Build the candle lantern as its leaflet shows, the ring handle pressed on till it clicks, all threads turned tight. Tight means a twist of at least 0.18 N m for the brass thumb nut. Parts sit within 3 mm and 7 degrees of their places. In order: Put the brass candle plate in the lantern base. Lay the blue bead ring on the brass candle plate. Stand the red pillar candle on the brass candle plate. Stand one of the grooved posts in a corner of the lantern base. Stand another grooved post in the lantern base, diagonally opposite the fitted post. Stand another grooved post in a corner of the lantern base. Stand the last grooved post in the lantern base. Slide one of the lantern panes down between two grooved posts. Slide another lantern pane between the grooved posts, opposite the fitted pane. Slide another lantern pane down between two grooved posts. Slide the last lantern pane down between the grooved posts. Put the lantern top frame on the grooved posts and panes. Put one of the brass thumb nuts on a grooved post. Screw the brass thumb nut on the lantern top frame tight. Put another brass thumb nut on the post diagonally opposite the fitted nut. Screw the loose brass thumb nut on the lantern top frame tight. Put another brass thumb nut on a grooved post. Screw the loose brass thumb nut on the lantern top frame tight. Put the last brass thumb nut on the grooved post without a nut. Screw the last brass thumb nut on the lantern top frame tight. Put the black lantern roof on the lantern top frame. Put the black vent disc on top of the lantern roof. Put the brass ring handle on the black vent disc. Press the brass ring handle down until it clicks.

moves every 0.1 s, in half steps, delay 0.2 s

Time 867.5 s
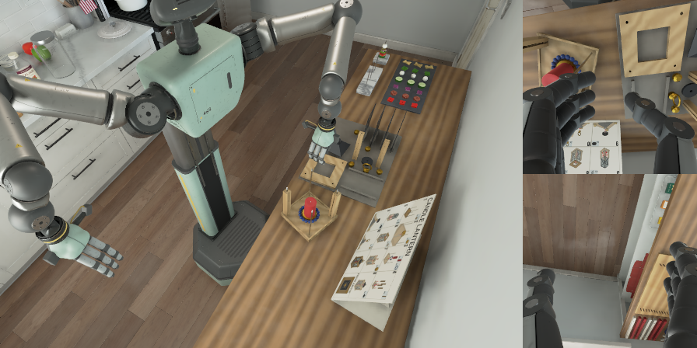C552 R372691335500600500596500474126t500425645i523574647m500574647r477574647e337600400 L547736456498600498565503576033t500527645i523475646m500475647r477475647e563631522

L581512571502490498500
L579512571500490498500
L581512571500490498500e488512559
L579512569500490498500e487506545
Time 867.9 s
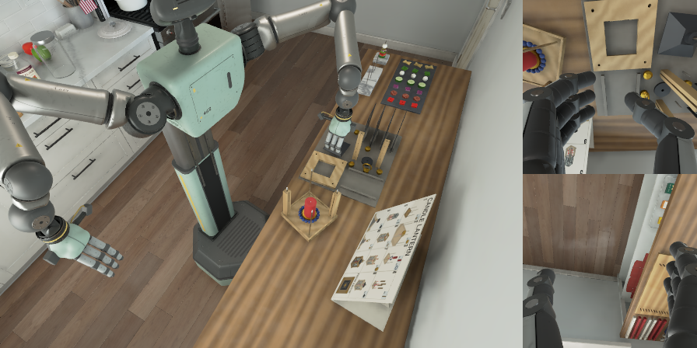C552 R372691336500600500596500474126t500425645i523574647m500574647r477574647e337600400 L563738469499600499560501580033t500527645i523475646m500475647r477475647e562634534

L579510569500490498500e490522541
L577510569502490498500e490528541
L568510561502490500500
L559508552500492498500
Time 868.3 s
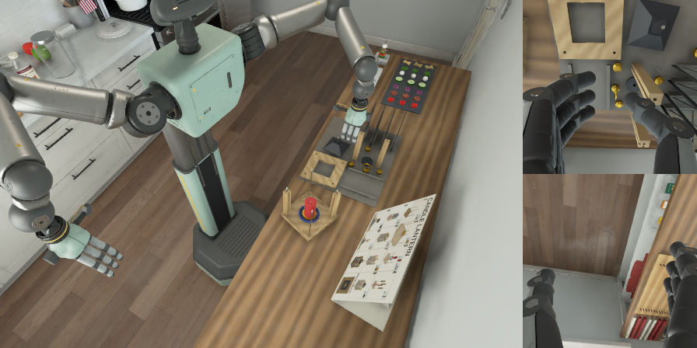C552 R372691336500600500596500474126t500425645i523574647m500574647r477574647e337600399 L583741485499600499553501585033t500527645i523475646m500475647r477475647e558639548

L542504537500494498500
L528504525
L513500511
hold
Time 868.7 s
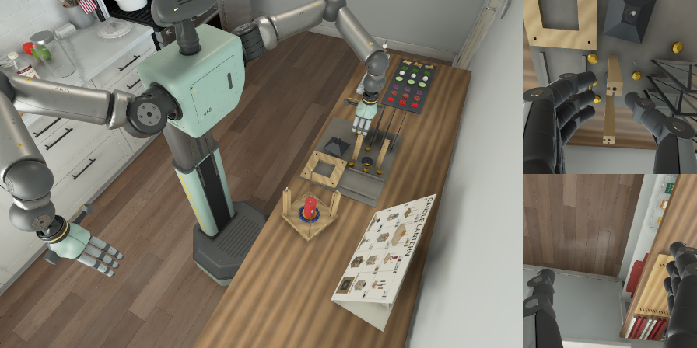C552 R373691336500600500596500474126t500425645i523574647m500574647r477574647e337601400 L592743494499600500549501587033t500527645i523475646m500475647r477475647e557641551

hold
hold
hold
hold
hold
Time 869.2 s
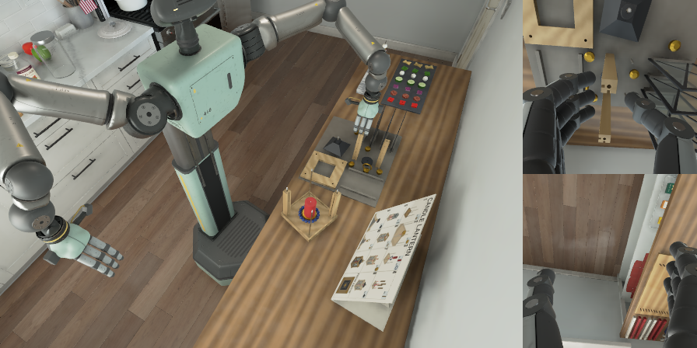C552 R372691336500600500596500474126t500425645i523574647m500574647r477574647e337601400 L593743494500600500549500587033t500527645i523475646m500475647r477475647e557641551

L498498500
hold
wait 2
L498518502
L498536502
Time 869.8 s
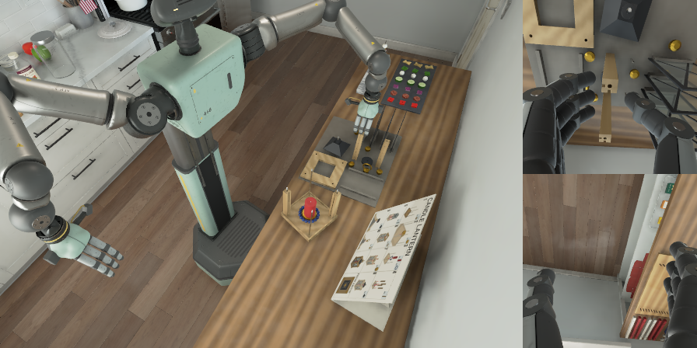C552 R372691336500600500596500474126t500425645i523574647m500574647r477574647e337601400 L593743494500600500549500587033t500527645i523475646m500475647r477475647e557641551

L498550502e507528491
L498554500
L498556502
L498552502
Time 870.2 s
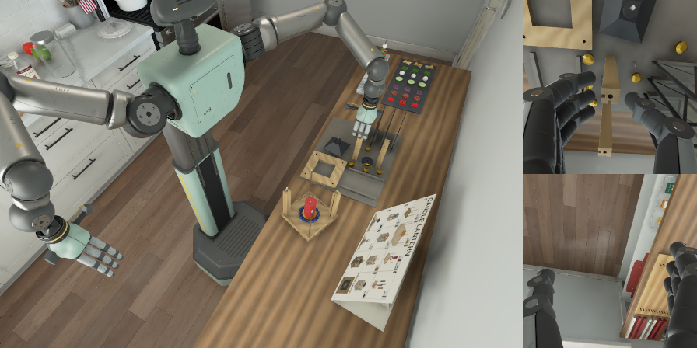C552 R372691336500600500596500474126t500425645i523574647m500574647r477574647e337600400 L593753494500600500549500587033t500527645i523475646m500475647r477475647e559646549

L498542502e505528492
L498530502
L498516502
L500504502
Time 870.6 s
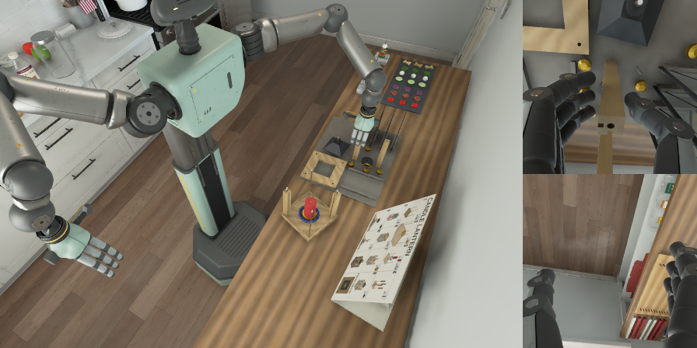C552 R372691336500600500596500474126t500425645i523574647m500574647r477574647e337600400 L593762494500600500549500587033t500527645i523475646m500475647r477475647e559650547

hold
Lt500498500i500501500m500502500r500502500
Lt500495500i500505500m500505500r500505500
hold
Lt500495500i500505500m500505500r500505500
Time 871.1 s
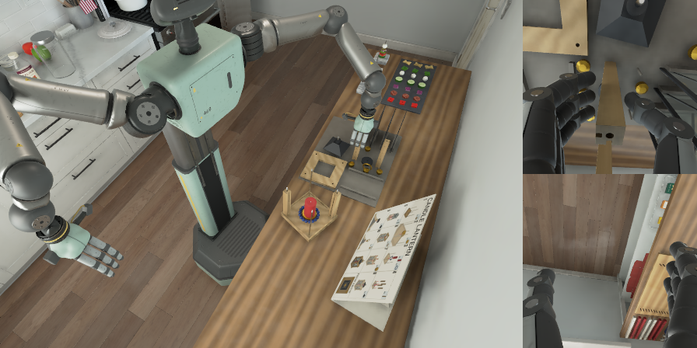C552 R372691336500600500596500474126t500425645i523574647m500574647r477574647e337600400 L593763494500600500549500587032t500526645i523476646m500476647r477476647e560651547

Lt500495500i500505500m500505500r500505500
Lt500495500i500505500m500505500r500505500
Lt500497499i500501500m500501500r500501500
Lt500494498i500502499m500503499r500502499
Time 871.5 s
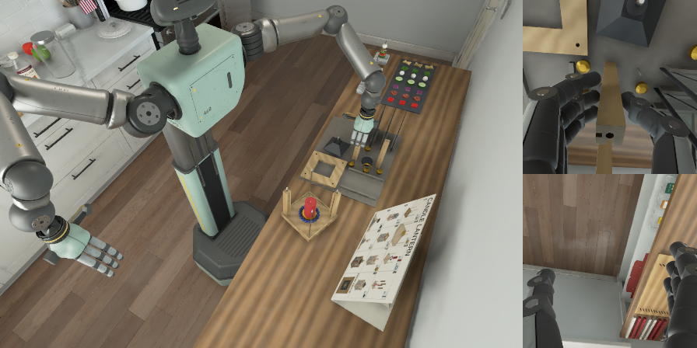C552 R372691336500600500596500474126t500425645i523574647m500574647r477574647e337600400 L593763494500600500549500587021t500520645i523482647m500482647r477482647e560651547

Lt500493497i500502499m500504498r500502499
Lm500505498
Lt500494498i500502499m500506498r500503499
Li500502500
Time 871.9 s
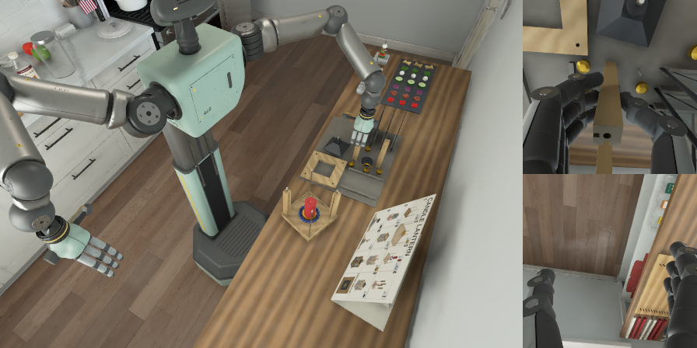C552 R372691336500600500596500474126t500425645i523574647m500574647r477574647e337600400 L593763494500600500549500587018t500518644i523484646m500482647r477485646e560651547

Lm500507498
L498496502
L498482502
L498464502
L498448502
L496438500
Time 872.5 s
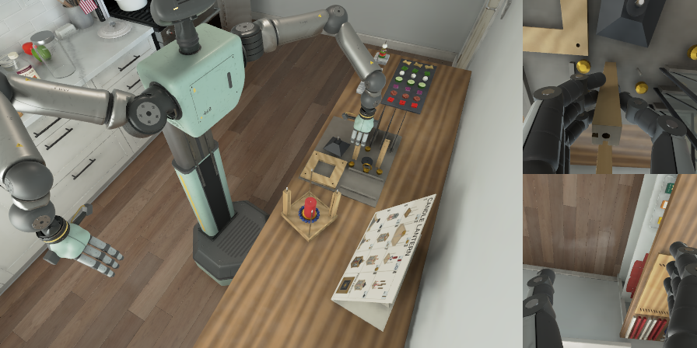C552 R373691336500600500596500474126t500425645i523574647m500574647r477574647e337600400 L593761494500600500549500587018t500517644i523486646m500481647r477487645e559650548

L489434491
L476434481500504500500
L460436464500508500500
L443440450500510502500
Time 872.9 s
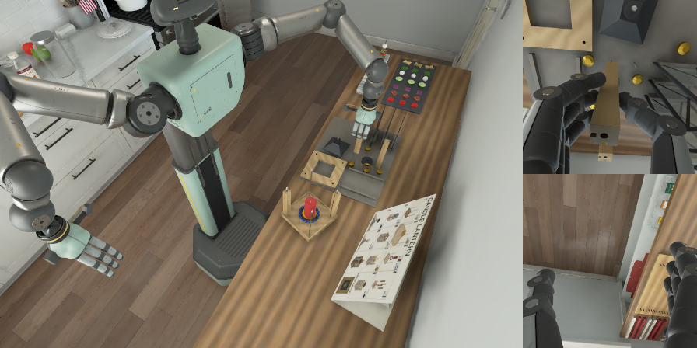C552 R372691336500600500596500474126t500425645i523574647m500574647r477574647e337600400 L592748493500600500549500587018t500517644i523486646m500481647r477487645e558646552

L434444441500512502500e509472473
L430446438500514502500e510458465
L428444436500514502500e508452459
L428446438500512502500e507450454
